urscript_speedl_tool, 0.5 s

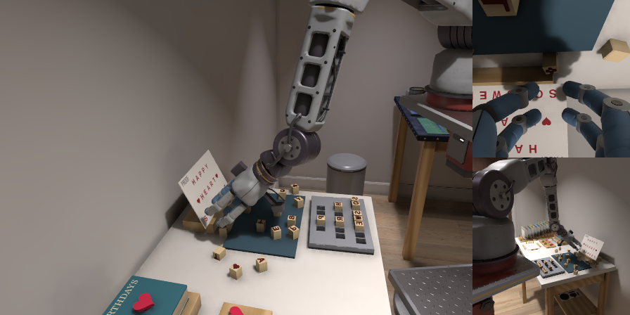R -65 423 666, -69 70 22, -29 1 -96, 26, tips 19 -21 146, 18 21 146, -18 21 147, -18 -20 146. Base. Camera 491, -2 40 92, 100 6 0

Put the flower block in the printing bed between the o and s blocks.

speedl(in_tool([0.011, 0.001, 0.016, 0.00, 0.00, 0.00]), a=5)
rq_move(201)
set_thumb([0.000, 0.000, 0.000])
set_index([0.000, 0.000, 0.000])
set_middle([0.000, 0.000, 0.000])
set_ring([0.000, 0.000, 0.000])
set_base([0.000, 0.000, 0.000])
